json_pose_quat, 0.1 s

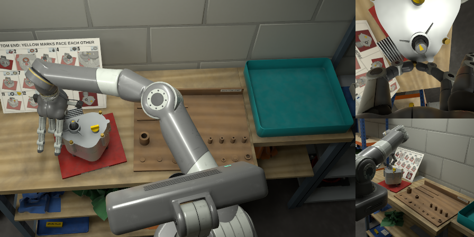R 625 434 168, 0 0 -100, -93 37 0, 4, tips 0 -15 158, 30 122 159, 0 13 160, -30 123 159. Base. Camera -229 240 1441, 52 -15 -84, -21 -98 4
{"arm": {"position": [0.625, 0.434, 0.168], "rotation": [0.000, 0.560, -0.828, -0.001], "gripper": 0.004, "thumb": [0.000, -0.015, 0.158], "index": [0.030, 0.122, 0.159], "middle": [0.000, 0.013, 0.160], "ring": [-0.030, 0.123, 0.159]}, "base": [0.000, 0.000, 0.000]}

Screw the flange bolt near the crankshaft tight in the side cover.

{"arm": {"position": [0.626, 0.434, 0.168], "rotation": [0.000, 0.380, -0.925, -0.001], "gripper": 0.000, "thumb": [0.000, -0.013, 0.156], "index": [0.030, 0.119, 0.162], "middle": [0.000, 0.007, 0.158], "ring": [-0.030, 0.118, 0.163]}}
